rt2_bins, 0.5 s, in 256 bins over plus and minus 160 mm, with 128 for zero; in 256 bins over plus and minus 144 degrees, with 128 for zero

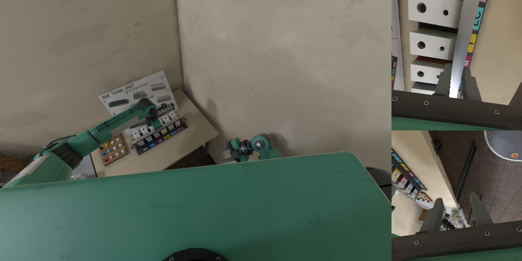R 316 -160 185, 4 67 -74, -82 -40 -41, 44. L 559 186 113, 0 -1 -100, -88 -47 0, 17. Base. Head -6 61. Camera 120 -7 828, 49 -5 -87, -11 -99 0

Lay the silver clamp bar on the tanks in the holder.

0 128 128 128 128 128 128 154 128 129 121 128 128 128 255 128 128 128 128 128
